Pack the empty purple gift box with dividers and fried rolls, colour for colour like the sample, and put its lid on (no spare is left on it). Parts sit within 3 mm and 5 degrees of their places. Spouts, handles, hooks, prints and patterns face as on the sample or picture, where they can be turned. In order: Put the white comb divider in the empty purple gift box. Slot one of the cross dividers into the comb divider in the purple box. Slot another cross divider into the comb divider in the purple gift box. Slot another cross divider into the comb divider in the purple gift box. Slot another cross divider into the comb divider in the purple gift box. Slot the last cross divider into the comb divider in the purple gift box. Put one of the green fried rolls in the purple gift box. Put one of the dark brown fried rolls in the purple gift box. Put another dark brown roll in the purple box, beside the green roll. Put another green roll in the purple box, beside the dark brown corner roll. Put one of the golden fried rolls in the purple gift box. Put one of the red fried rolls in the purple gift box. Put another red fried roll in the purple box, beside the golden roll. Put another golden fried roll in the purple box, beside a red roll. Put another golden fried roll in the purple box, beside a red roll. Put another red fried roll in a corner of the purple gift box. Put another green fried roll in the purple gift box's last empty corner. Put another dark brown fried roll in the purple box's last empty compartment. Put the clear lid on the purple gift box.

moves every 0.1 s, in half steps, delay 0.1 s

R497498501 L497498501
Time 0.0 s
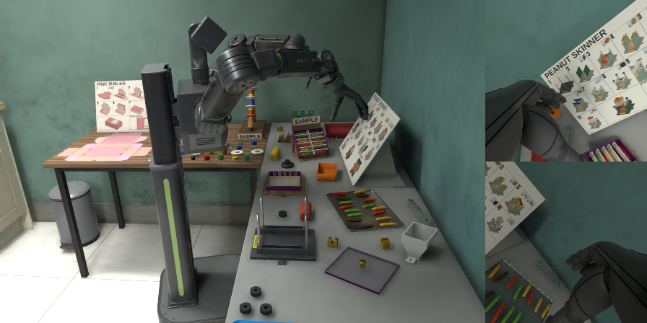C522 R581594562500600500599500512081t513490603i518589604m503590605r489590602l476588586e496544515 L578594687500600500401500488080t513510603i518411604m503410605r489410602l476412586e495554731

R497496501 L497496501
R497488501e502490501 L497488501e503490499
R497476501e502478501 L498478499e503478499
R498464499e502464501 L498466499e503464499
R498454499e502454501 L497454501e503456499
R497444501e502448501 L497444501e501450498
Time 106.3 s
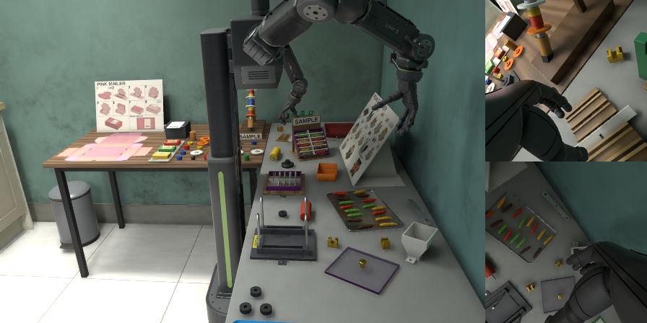C522 R598585521430571497571571504081t513490603i518589604m503590605r489590602l476588586e547503507 L557655758520598491591478466048t512491604i520431605m505431605r492466556l482466549e538540750

L530546512502502497500
L513530505
L503514502
hold
hold
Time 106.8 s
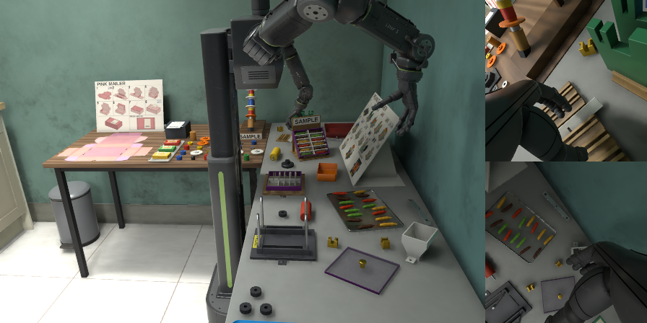C522 R598585521429571497571571504081t513490603i518589604m503590605r489590602l476588586e547503507 L564664761522597491590476464048t512491604i520431605m505431605r492466556l482466549e546548747

hold
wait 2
L499498497
L497498496
hold
hold
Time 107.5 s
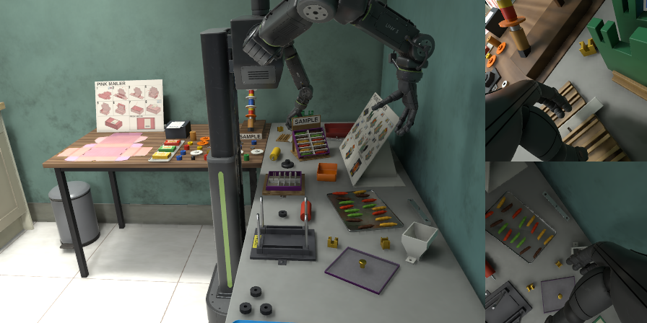C522 R597585521429571497571571504081t513490603i518589604m503590605r489590602l476588586e547503507 L564664761522597491590476464048t512491604i520431605m505431605r492466556l482466549e546548747

hold
L494508494
L489516491
L485522487
L485522487
L487522490
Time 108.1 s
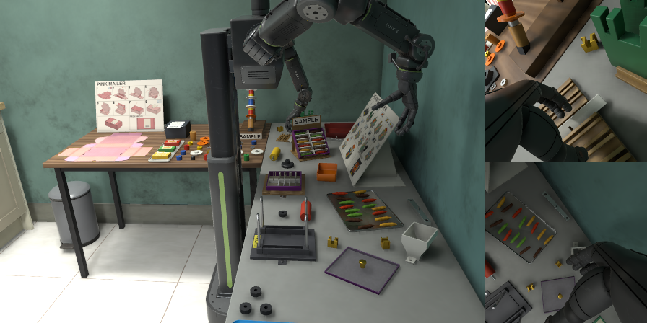C522 R597585521429571497571571504081t513490603i518589604m503590605r489590602l476588586e547503507 L563666760522597491590476465048t512491604i520431605m505431605r492466556l482466549e547549747

L492520493
L500516496
L504508497
L506502497
L507498495
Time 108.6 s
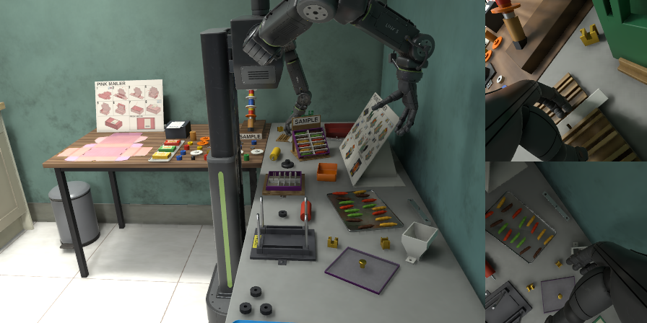C522 R598585521429571497571571504081t513490603i518589604m503590605r489590602l476588586e547503507 L562670759522597491590476464048t512491604i520431605m505431605r492466556l482466549e549553746

L506494494
L505492496
L506490497498500499500
L508492498
L509494496
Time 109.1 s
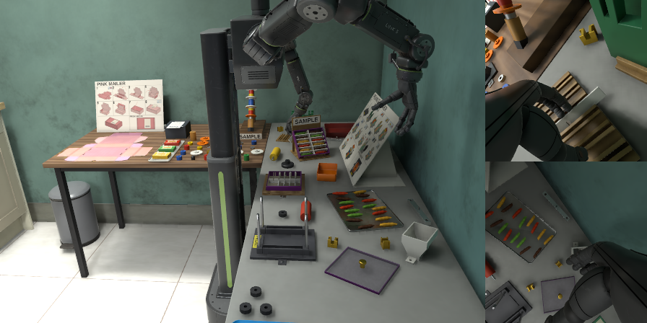C522 R597585521430571497571571504081t513490603i518589604m503590605r489590602l476588586e547503507 L564669758522597491590476465048t512491604i520430605m505430605r492466556l482466549e549552746

L507496495i499501500
L507496495
L507496495
hold
hold
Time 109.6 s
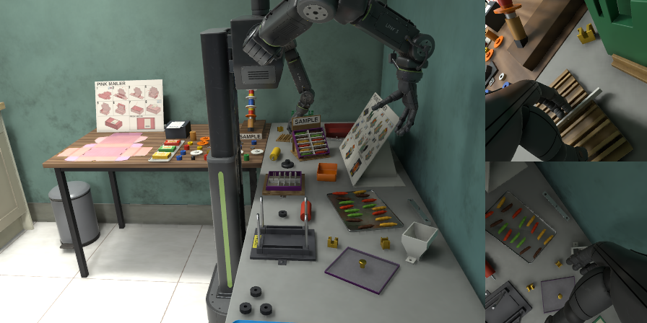C522 R598585521429571497571571504081t513490603i518589604m503590605r489590602l476588586e547503507 L566668757522597491590476465048t512491604i519431605m505431605r492466556l482466549e549552746

Li501500500
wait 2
L497490501
L497480501
L496474503503500504500
L493474505504498509500t500497500i500503500m500503500l501501501
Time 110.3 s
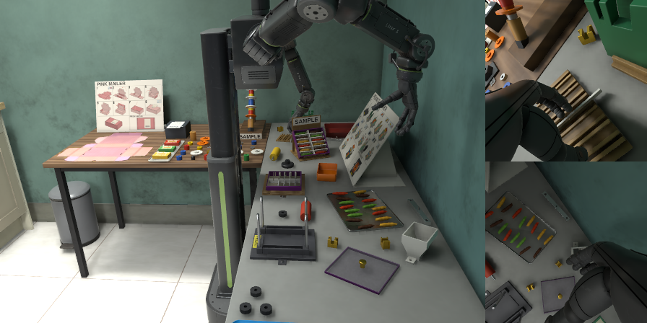C522 R598585521429571497571571504081t513490603i518589604m503590605r489590602l476588586e547503507 L566667757522597491590476465048t512491604i520431605m505431605r492466556l482466549e548550746

L491480509508498518500t500491500i500509500m500508500
L489484512511498529500t500488500i500512500m500512500e528510491
L489490515513498535500t500489500i500512500m500512500e538520485
L491490516513498535500t500490500i500505500m500510500
L490492513511500529500t500497500i500506500m500505500
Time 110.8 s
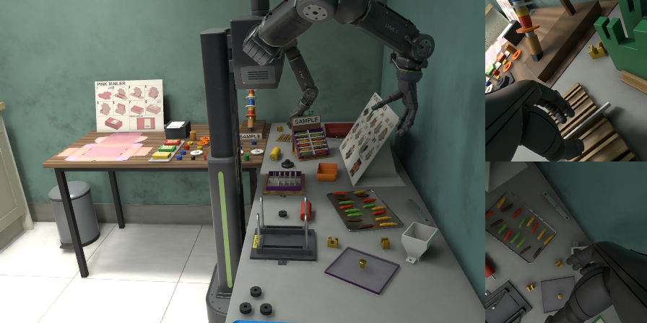C522 R597585521430571497571571504081t513490603i518589604m503590605r489590602l476588586e547503507 L564663759507600497593492465025t512480604i520443605m505442605r492466556l482467550e551550746

L492494509509500521500t500496500m500503500
L494496506507500513500t501500500i499501500
L496498503t501493498i499503499m500505499r500500499l500500499
Lt500498500i500501500m500501500r500500499l500500499
Lt500496499i500503499m500501499
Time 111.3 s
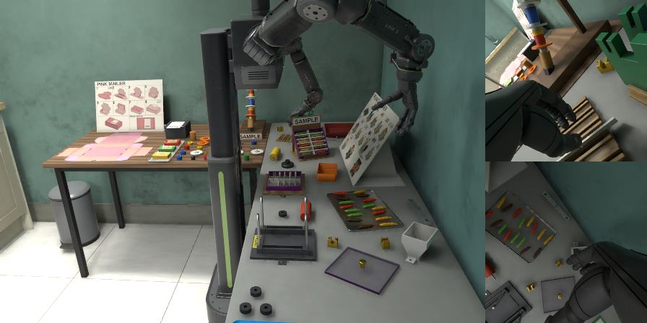C522 R597585521430571497571571504081t513490603i518589604m503590605r489590602l476588586e547503507 L562661762492600503593509465013t513474604i520448605m505449605r492466556l482467550e555554743

Lt500493498i499504499m500503499r500500498l500499499
Lt500501500i500499500m500499500r500500501l500500501
Lt500503501m500498501r500500501
hold
hold
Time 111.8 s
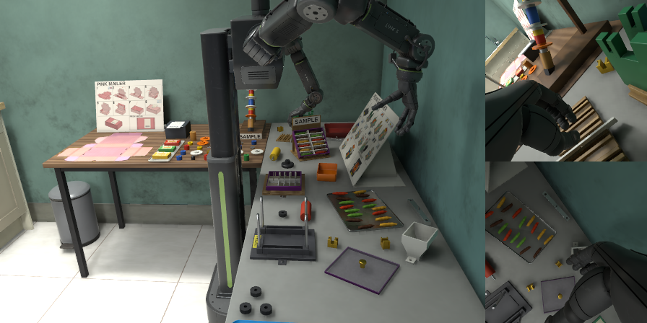C522 R597585521429571497571571504081t513490603i518589604m503590605r489590602l476588586e547503507 L562662762492600503593509465011t513472604i520449605m505449605r492466555l482467550e555554743

L498514499499500497500
L498530499497500496500
L498540499498500495500
L500540500498500495500
L498534499
L498528499t500498500i500502500m500503500
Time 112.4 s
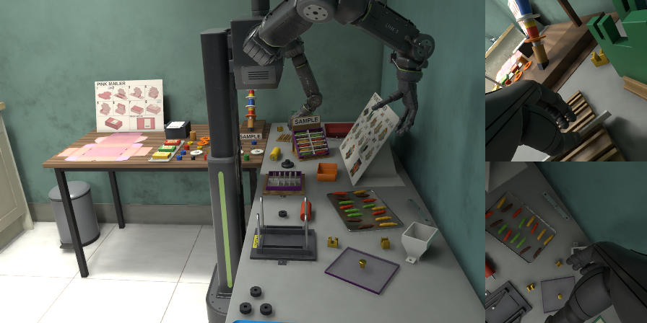C522 R598585521429571497571571504081t513490603i518589604m503590605r489590602l476588586e547503507 L562669762495600502594506465012t513473604i520448605m505449605r492466556l482467550e558560740

L497518498t500496500i500504500m500505500
L497508501t500496500i500504500m500505500
Lt500496500i500504500m500505500
Lt500496500i500504500m500505500
Lt500496500i500505500m500501499
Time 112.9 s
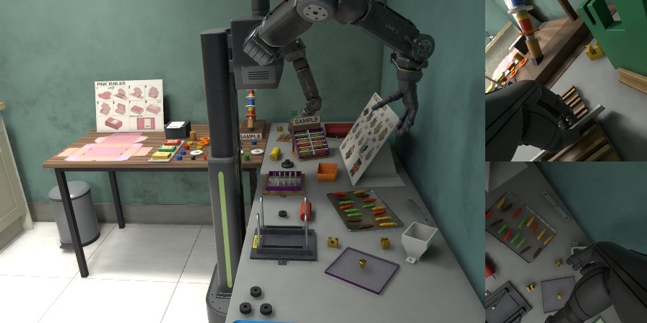C522 R597585521430571497571571504081t513490603i518589604m503590605r489590602l476588586e547503507 L562672762495600502594505465002t513469604i520453605m505454606r492466556l482467550e558562739

Lt500499500m500502499
Lt501488495i499505498m499507496r500500499l500500499
Lt503476488i497510494m499513493r500500497l501500498
Lt504468482i496514492m499517490
L498496499t504471483l501500498
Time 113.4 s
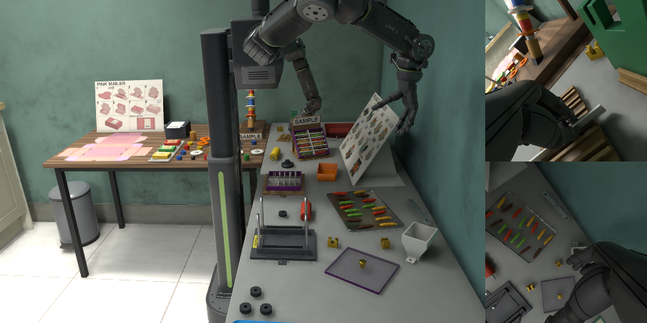C522 R597585521429571497571571504081t513490603i518589604m503590605r489590602l476588586e547503507 L562672762495600502594505465000t513466604i520456605m504456605r492466554l482467549e558562739

L498480499r500500498l501500498
L495458497r500500498
L482430492t504472484r500500498l500500498
L462410481499498502500
L436412467r500500498l500500498
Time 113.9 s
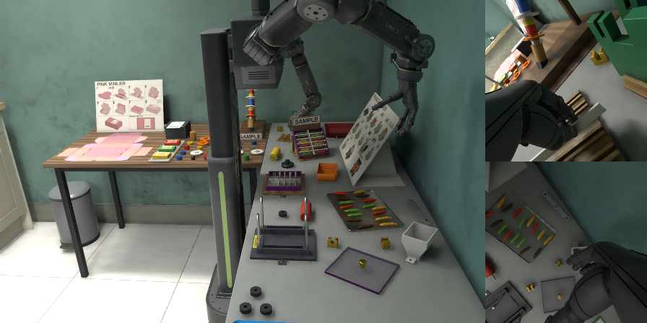C522 R598585521429571497571571504081t513490603i518589604m503590605r489590602l476588586e547503507 L561666761495600502594505465000t513465603i521456605m504456605r492467551l483467546e555556742

L416424453499496502500
L402442442499494502500
L397454435i495515492r500499498l500499499
L399462427498494503500
L407468416498494503500
